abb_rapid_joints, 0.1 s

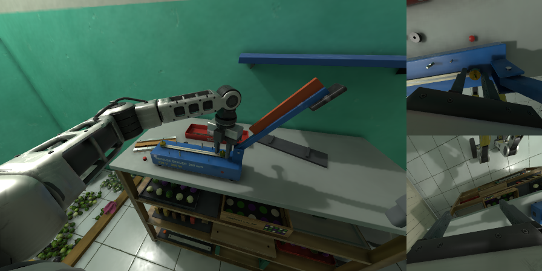R joints 129 66 -102 125 -64 100 -120, 319 -250 221, 0 0 -100, 0 100 0, 110. L joints 85 26 -80 81 84 -97 -141, 507 115 90, 0 0 -100, -26 -96 0, 34. Torso joints 385. Base. Camera 122 34 427, 77 32 -56, 38 -93 0
T_ROB_R: MoveAbsJ [128.6,66.0,-102.4,125.3,-64.1,99.7,-120.2], vmax, fine, tool0;
T_ROB_R: g_MoveTo 110.0;
T_ROB_L: MoveAbsJ [84.6,26.2,-79.8,81.5,84.1,-96.9,-140.8], vmax, fine, tool0;
T_ROB_L: g_MoveTo 33.8;
Set_torso [384.8];
Set_base [0.0,0.0,0.0];

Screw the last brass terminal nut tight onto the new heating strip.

T_ROB_L: MoveAbsJ [84.6,26.1,-79.7,81.3,84.0,-97.0,-139.3], vmax, fine, tool0;
Set_base [0.2,-0.2,0.0];
